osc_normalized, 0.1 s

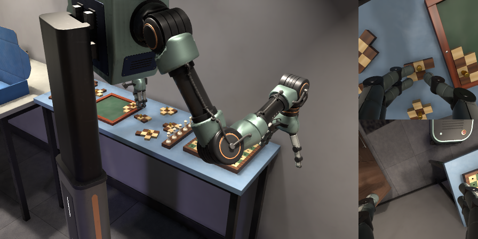R 435 -370 235, 0 0 -100, 0 100 0, 126, tips 0 -75 146, 12 74 147, -12 74 147. L 345 417 89, 0 1 -100, 11 99 1, 15, tips 0 17 146, 12 -15 146, -12 -16 147. Base. Camera -429 -992 919, 51 70 -49, 82 -57 3

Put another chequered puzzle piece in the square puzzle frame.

[0.000, 0.000, 0.000, 0.000, 0.000, 0.000, -1.00, 0.000, 0.000, 0.000, 0.000, 0.000, 0.000, 0.000, 0.000, 0.000, -0.041, -0.170, 0.001, -0.002, -0.002, 0.029, 0.75, 0.000, 0.000, 0.000, 0.000, 0.000, 0.000, 0.000, 0.000, 0.000, 0.000, 0.000, 0.000]
